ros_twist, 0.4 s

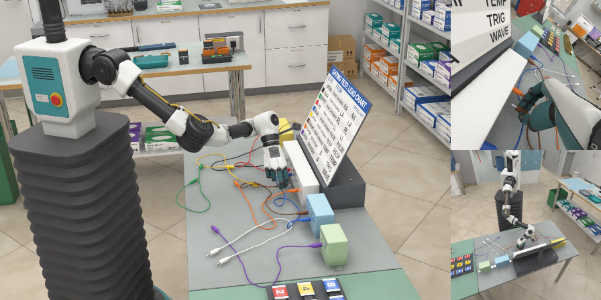R 221 -671 43, 4 -8 -100, -88 -47 0, 6, tips 15 36 124, 23 58 125, 6 58 125, -10 43 56, -22 41 51. Base. Camera -1305 -1153 969, 82 37 -44, 39 -92 -6

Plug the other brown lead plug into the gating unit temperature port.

twist: {linear: {x: 0.003, y: -0.009, z: -0.003}, angular: {x: 0.03, y: 0.01, z: 0.04}}
gripper: {position: 0.000}
thumb: {thumb_x: 0.000, thumb_y: 0.000, thumb_z: 0.000}
index: {index_x: 0.000, index_y: 0.000, index_z: 0.000}
middle: {middle_x: 0.000, middle_y: 0.000, middle_z: 0.000}
ring: {ring_x: 0.000, ring_y: 0.000, ring_z: 0.000}
little: {little_x: 0.000, little_y: 0.000, little_z: 0.000}
cmd_vel: {linear: {x: 0.000, y: 0.000}, angular: {z: 0.000}}
